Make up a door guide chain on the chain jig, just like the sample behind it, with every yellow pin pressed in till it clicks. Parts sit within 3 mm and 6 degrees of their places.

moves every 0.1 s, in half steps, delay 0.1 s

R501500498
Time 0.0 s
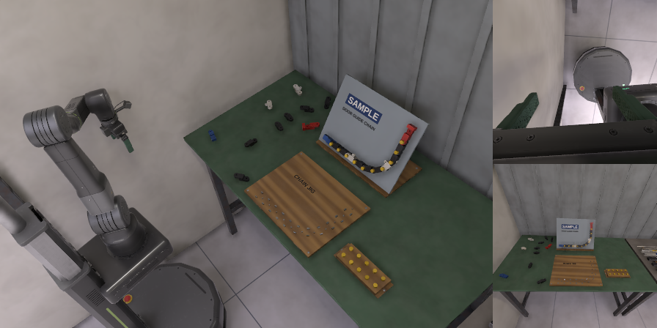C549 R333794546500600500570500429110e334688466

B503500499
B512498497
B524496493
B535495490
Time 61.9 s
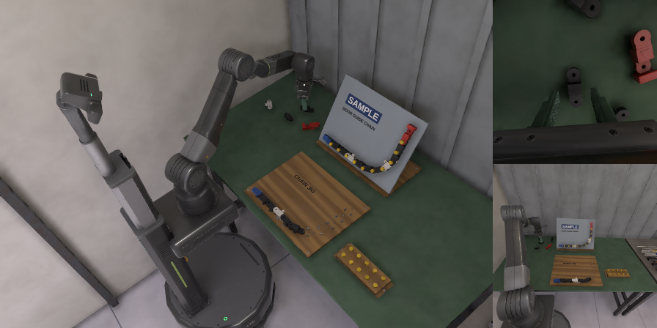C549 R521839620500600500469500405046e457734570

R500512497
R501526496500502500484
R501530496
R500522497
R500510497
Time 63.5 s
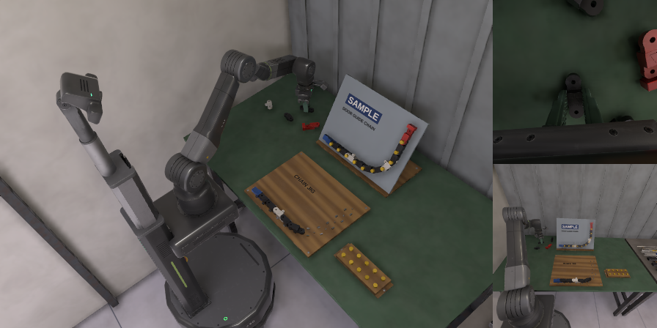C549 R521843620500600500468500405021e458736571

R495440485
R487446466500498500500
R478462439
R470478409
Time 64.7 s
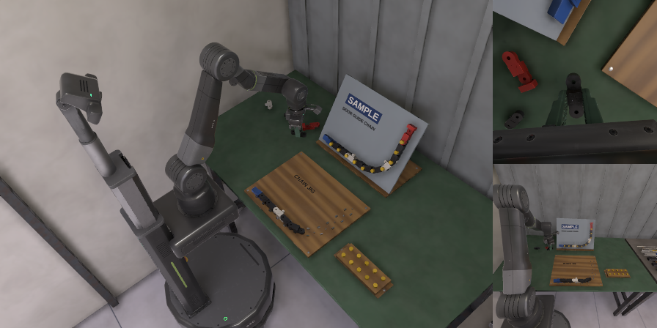C549 R508831566500600501472501404021e448706540

R481498365498494499500
R484498365499494502500
R487500365499494502500
R490500365
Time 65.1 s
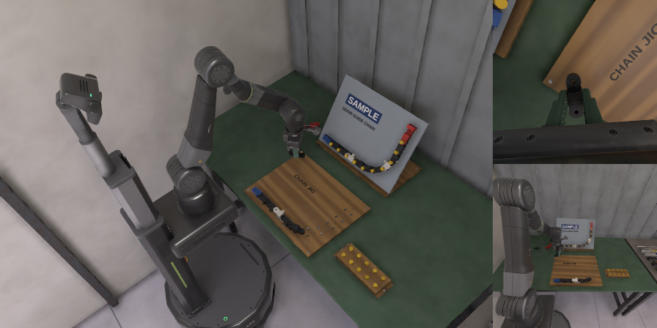C549 R504831538500600501476501403021e446701526

R492498364498496499500
R495498364497494500500
R499498362497494500500
R504498364
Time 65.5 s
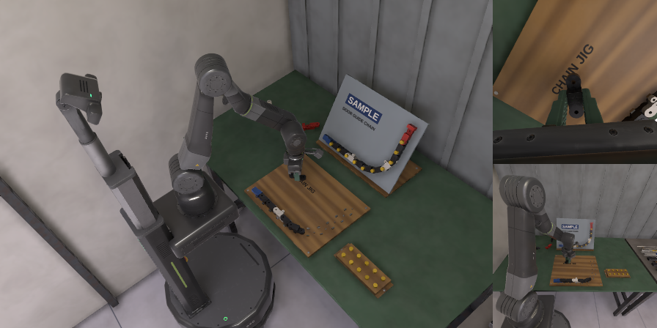C549 R502831509500600501480501402021e446699513

R507498363498498499500
R508500365497496500500
R511500367
R512502384
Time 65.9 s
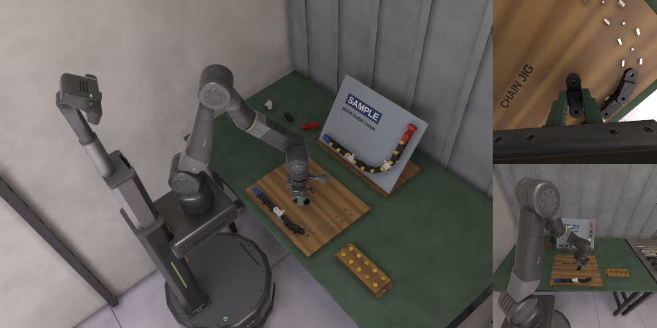C549 R504831480500600501483501402021e449700500

R512506403498498499500
R509520431
R507530458
R503530484
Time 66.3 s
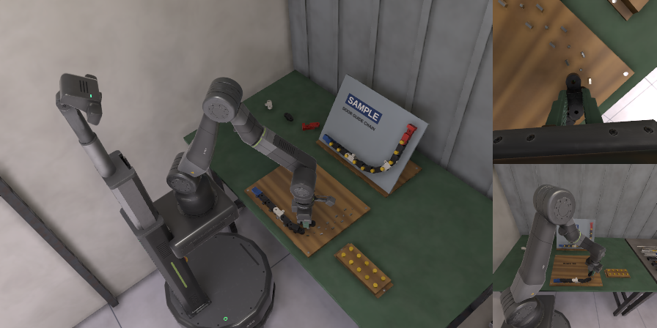C549 R506833459500600501484501401021e454704489

R501520496
R500508500
hold
hold
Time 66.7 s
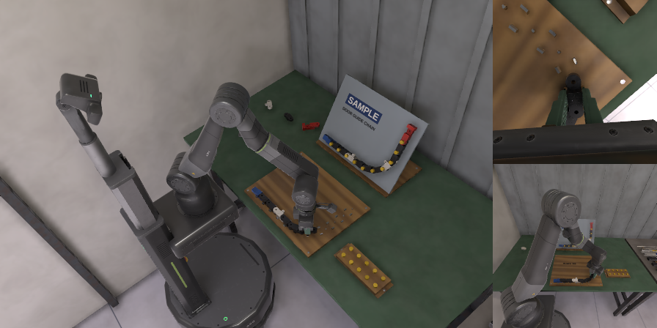C549 R507838457500600500484500401021e458706487

hold
R497500503
hold
R497500503
R497498503
hold
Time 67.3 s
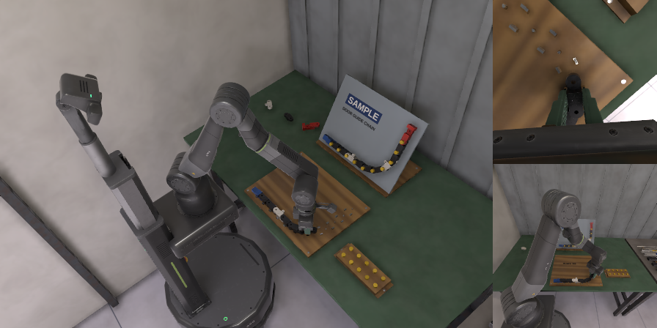C549 R507838457500600500484500401021e458706487

hold
R499506502500502500500
R500512500
R500514500
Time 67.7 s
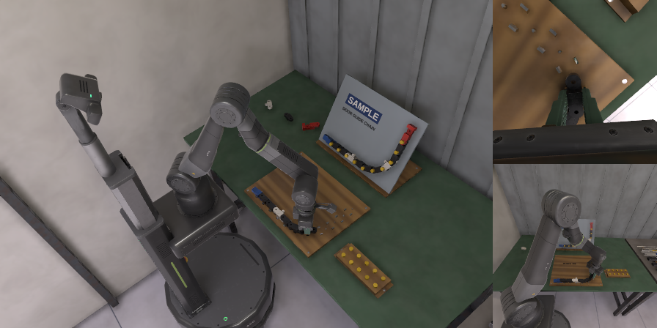C549 R507840457500600500483500401021e459707487

R499510502
R497506500
R497504500500500500513
hold
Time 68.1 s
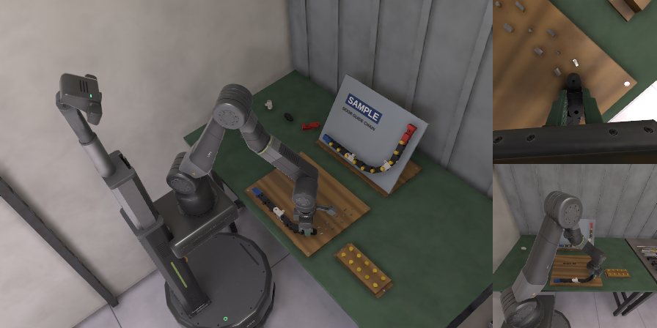C549 R507841457500600500483500401021e460708487

R499500502
hold
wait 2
R499488502
R497474503500500500522
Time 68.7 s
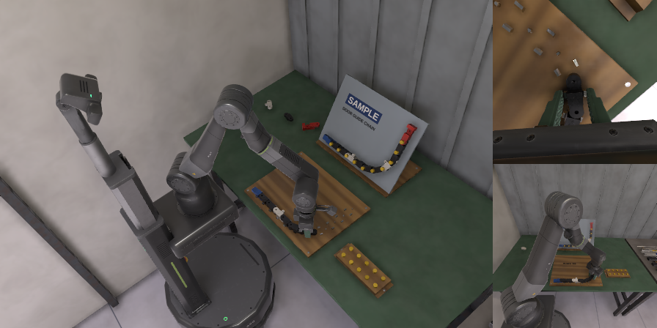C549 R507842457500600500483500401034e461708486

R495460512500498500500
R495456525500496500500
R491470553500490500500
R486486580500484500500
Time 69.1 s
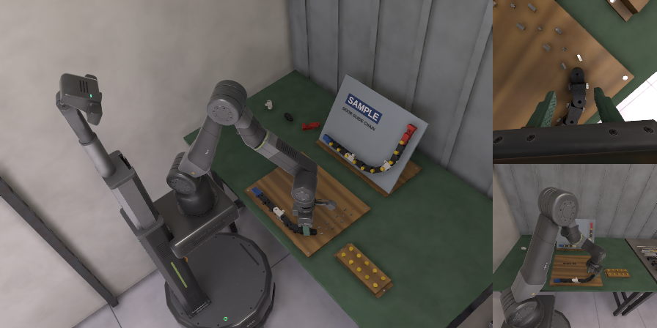C549 R506834461500600500485500401056e454703491

R481496608500476500500
R480498625500470500500
R478498634500464500500
R476498635501460498500
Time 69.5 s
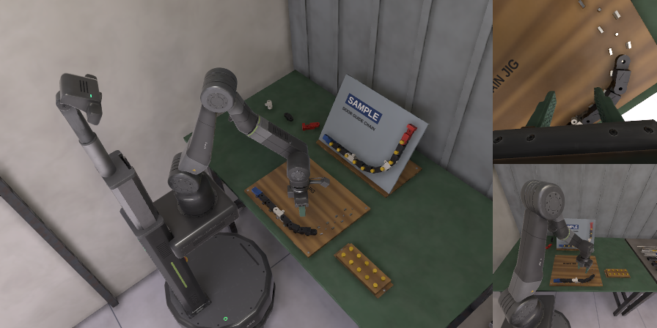C549 R503833481500600499501499400056e450700500

R476500635503458500500
R476500635502456501500
R478498636502454501500
R477498638503454500500
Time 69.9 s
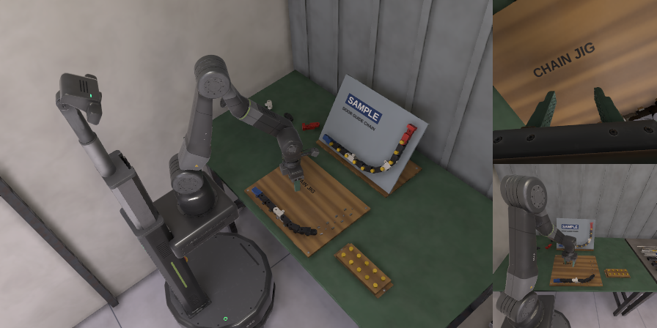C549 R498833509500600499531499405056e445698514

R478500636503456500500
R478500636503456500500
R478500636502456501500
R478498636500456500500
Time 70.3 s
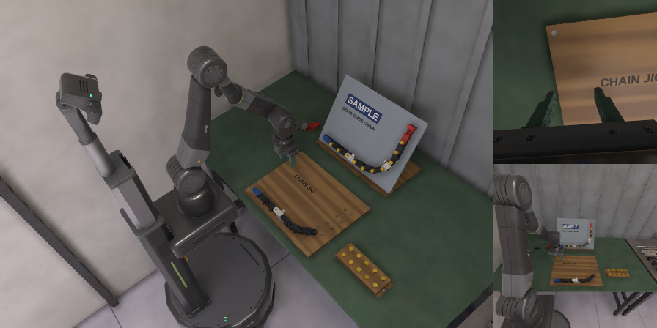C549 R493833538500600500560500420056e441699526

R478498636503454500500
R478500636503454500500
R479500635502456501500
R479500635502456501500
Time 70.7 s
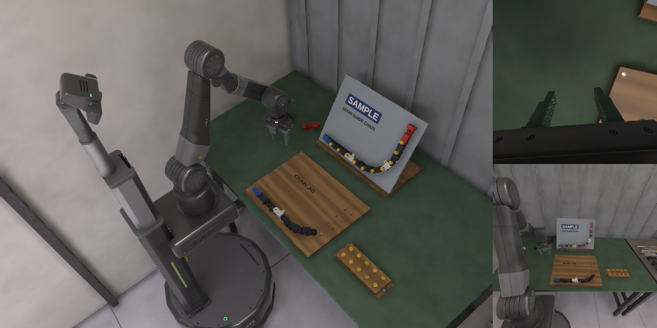C549 R487833570500600499585500447056e437703543

R479498635503454500500
R478498636503454500500
R476498635502458501500
R478500634502460501500
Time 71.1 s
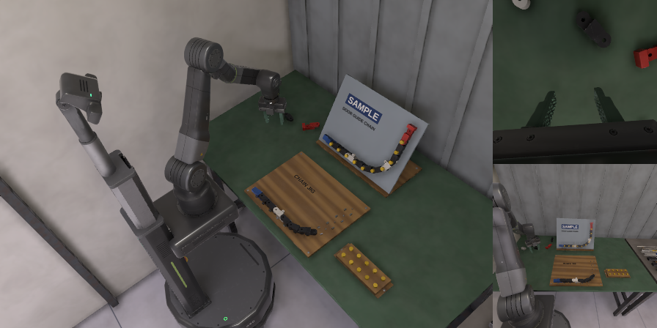C549 R483833596500600500597500474056e435707554

R480500631501466498500
R481504623501472498500
R482514601502478501500
R487524573502484501500
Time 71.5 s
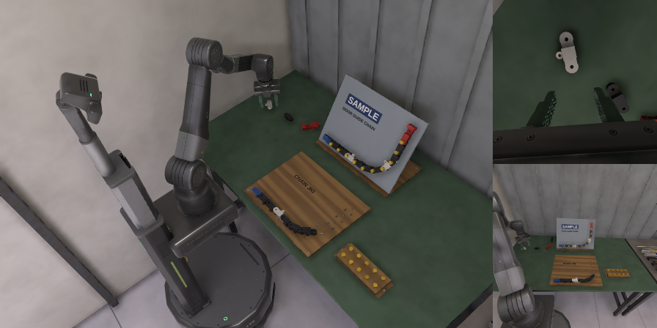C549 R479833624500600499600500499056e433716568

R493524542503490500500
R497518519
R499508504
hold
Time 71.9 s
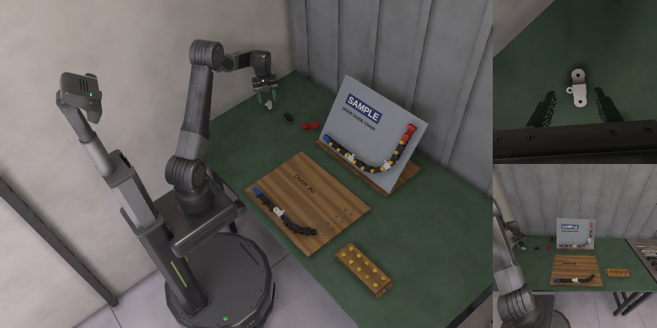C549 R477838635500600500600500508056e433723576

hold
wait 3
R501498496
hold
R501498496
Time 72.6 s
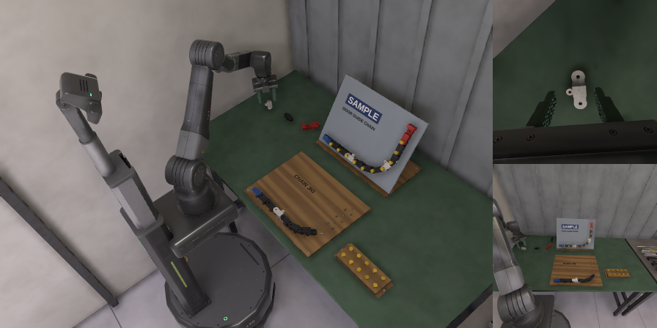C549 R477839635500600500600500508056e433723576

hold
hold
R501512496
R502524494500500500484
R501528496
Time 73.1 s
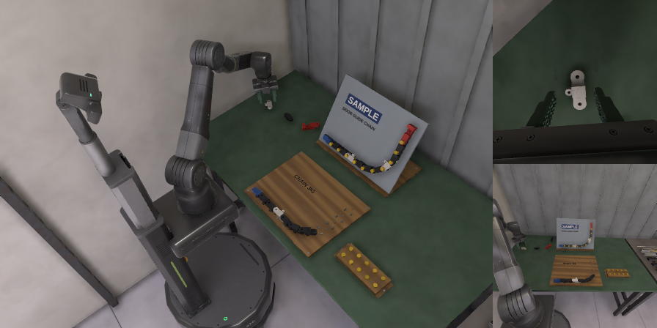C549 R477840635500600500600500508056e433724576

R500522497
R500512497
hold
hold
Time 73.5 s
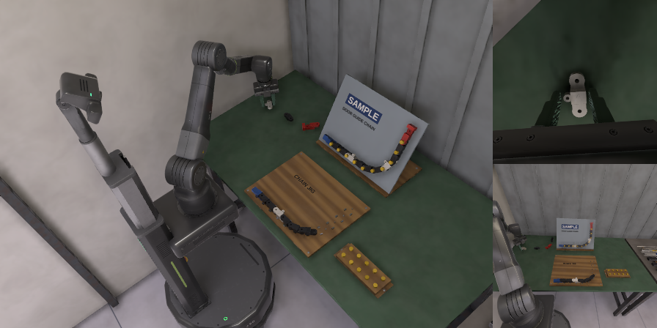C549 R477845634500600500600500508040e434726578

R500498497500500500482
hold
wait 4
R500488497
R500474497
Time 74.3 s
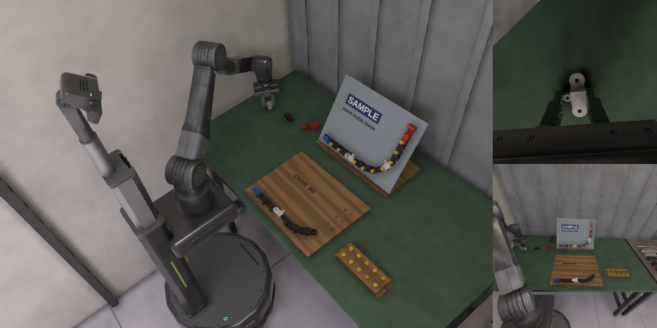C549 R477845634500600500600500508031e434726578

R501452493
R502438486
R507446461500504500500
R512462437500510500500
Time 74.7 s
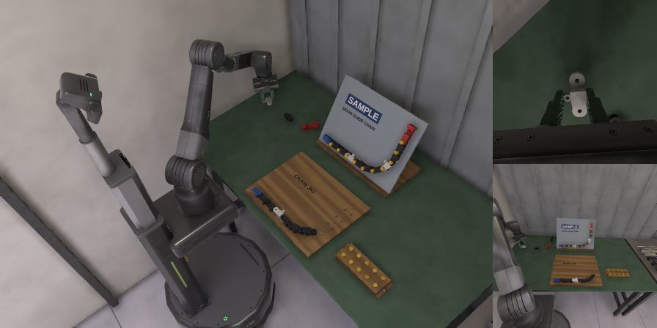C549 R478834633500600500600500507031e433719572

R520480406500514500500
R525492385500516500500
R527498370500522500500
R527498367500526500500
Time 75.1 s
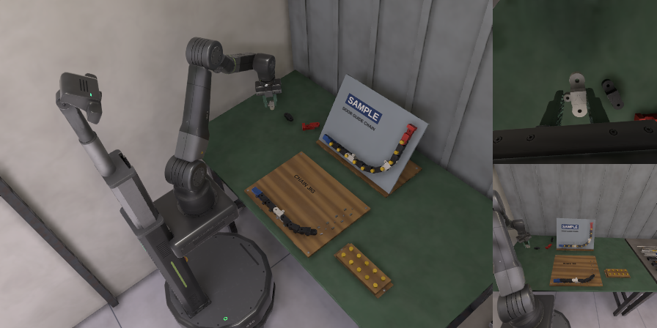C549 R482831615500600500600500498031e434712562

R528498366497530500500
R528498366497534500500
R528498366500536500500
R528498366500536500500
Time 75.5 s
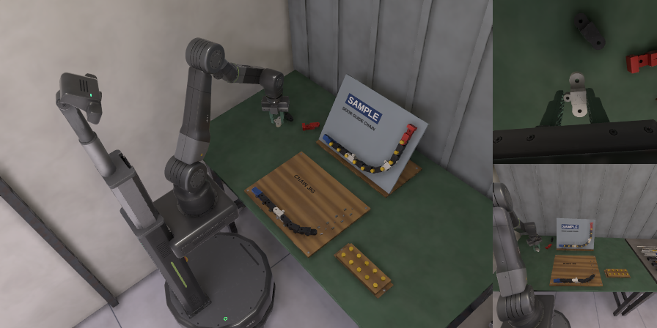C549 R488831587500600500597500477031e437705549

R528498366498536499500
R528500366497538500500
R528500366498538499500
R528500366498536499500
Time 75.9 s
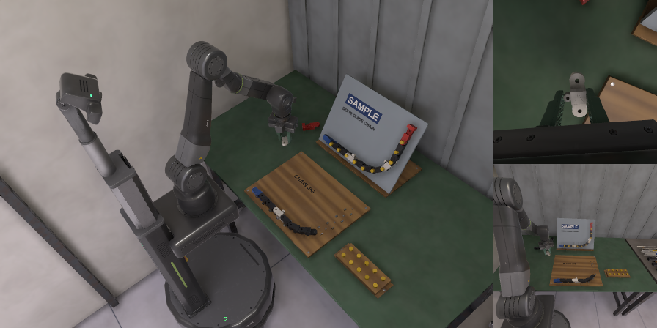C549 R494831559500600501587501451031e440701535

R530498367498536499500
R530498367497536500500
R528498366497536500500
R528498366498536499500
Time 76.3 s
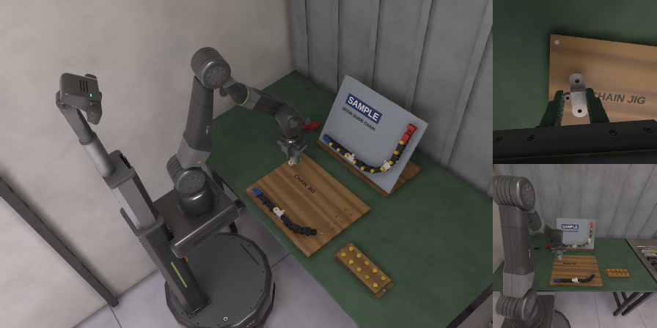C549 R501831531500600501571501430031e444699523

R530498367498538499500
R530500367497536500500
R530500367499534502500
R530500367498532499500
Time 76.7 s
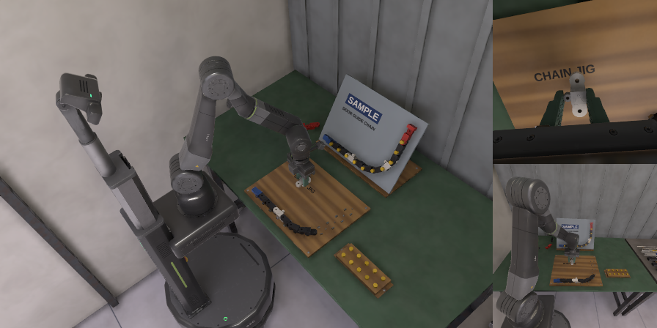C549 R508831499499600500547501412031e451701507

R530498367498528499500
R527498370497522500500
R525502385497518500500
R521508405497514500500
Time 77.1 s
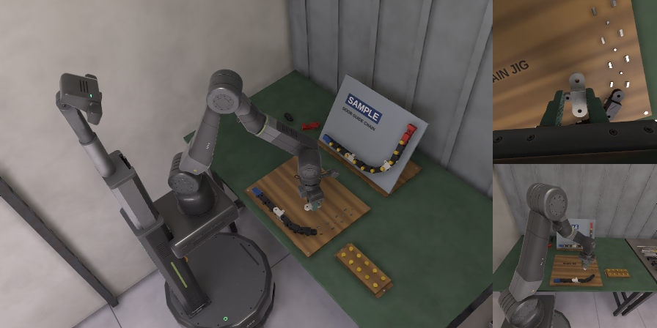C549 R513831474500600501531501405031e456703497

R515520434498508499500
R510530461500504500500
R504528483500502500500
R501520496
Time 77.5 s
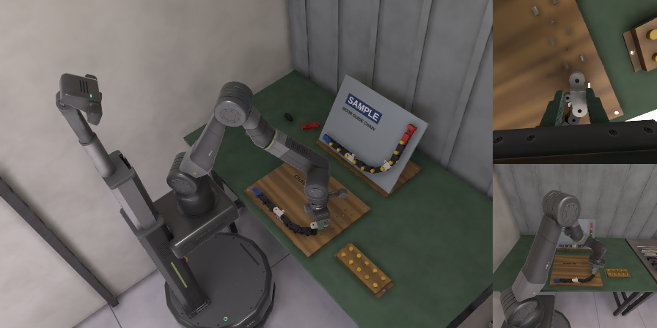C549 R517836459499600501523501403031e463709488

hold
R499502502
hold
hold
hold
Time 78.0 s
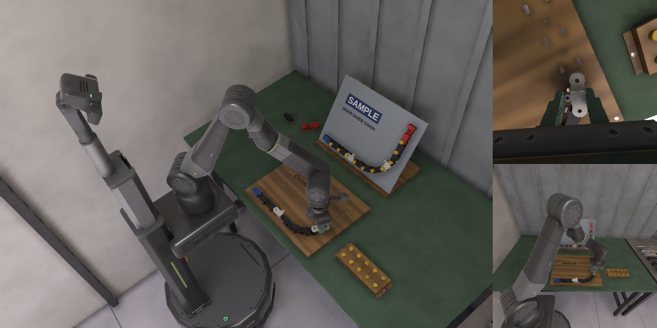C549 R517838458500600500523500403031e464710488

hold
R497498503
R496498505
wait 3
R497506500
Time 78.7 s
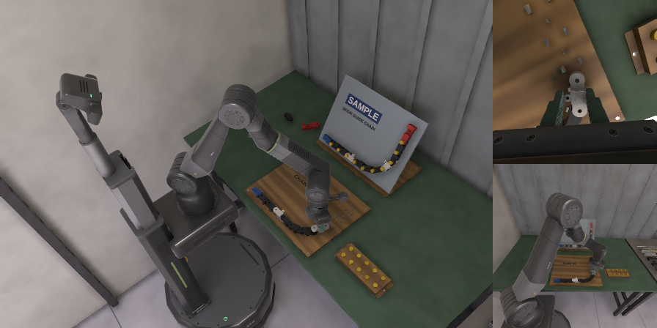C549 R517838459500600500523500403031e463710488

R496512499
R496514499
R497510500
R497506500
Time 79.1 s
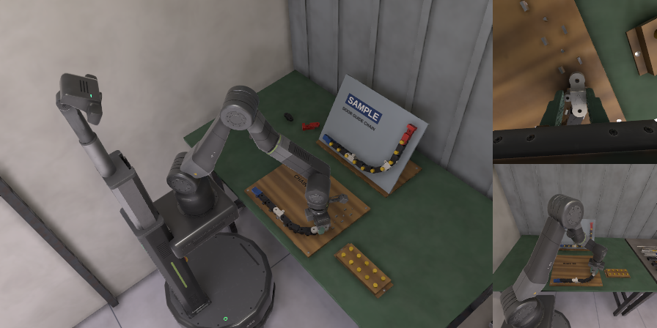C549 R517841459500600500523500403031e465711488

R499504502500502500513
hold
hold
hold
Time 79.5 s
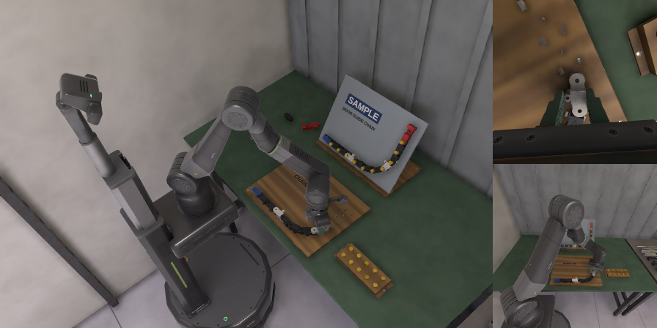C549 R517842459500600500522500403037e465711487

hold
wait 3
R497488500
R497476500
R497462510
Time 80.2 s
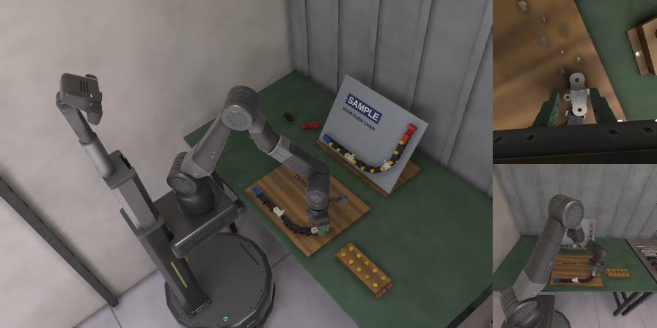C549 R517839459500600500522500403044e464710488

R496458523498498499500
R491468548
R488484572500498500500
R486494599502496501500
